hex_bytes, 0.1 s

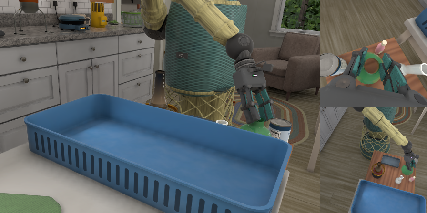R 314 300 783, 23 79 -57, -93 0 -37, 43. Camera 441, 2 35 94, 100 -5 0

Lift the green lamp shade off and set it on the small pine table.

7D680083B800800800B0E
